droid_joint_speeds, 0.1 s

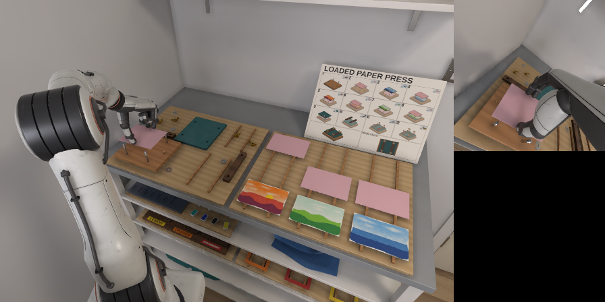R joints -27 11 103 -53 53 56, 636 199 123, 1 -1 -100, 94 -34 1, 83, tips 20 14 177, 34 116 178, 9 120 178, -14 60 79, -31 59 72. Torso joints 444. Base. Camera -159 -250 742, 74 12 -66, 11 -99 -5

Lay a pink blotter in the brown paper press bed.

[0.00, 0.01, -0.01, 0.00, -0.01, 0.00, 0.50, 0.000, 0.000, 0.000, 0.000, 0.000, 0.000, 0.000, 0.000, 0.000, 0.000, 0.000, 0.000, 0.000, 0.000, 0.000, 0.000, 0.000, 0.000, 0.00]
